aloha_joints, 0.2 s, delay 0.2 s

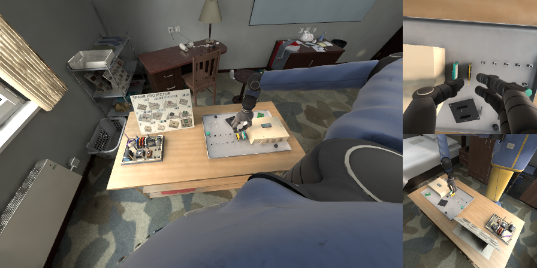R joints 87 77 -110 115 -70 -11 55, 546 -543 911, 0 -1 -100, 32 95 -1, 24, tips 0 -24 177, 15 23 178, -15 23 178. Torso joints 843. Base. Head -26 53. Camera 121 -42 1650, 54 -26 -80, -43 -90 0
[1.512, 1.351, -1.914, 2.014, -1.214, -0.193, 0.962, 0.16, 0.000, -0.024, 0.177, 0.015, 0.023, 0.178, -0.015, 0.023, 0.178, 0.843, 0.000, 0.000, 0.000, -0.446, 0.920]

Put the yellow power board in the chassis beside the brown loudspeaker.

[1.487, 1.330, -1.975, 1.981, -1.135, -0.210, 0.949, 0.09, 0.000, -0.019, 0.176, 0.015, 0.018, 0.177, -0.015, 0.018, 0.178, 0.843, 0.000, 0.000, 0.000, -0.445, 0.920]
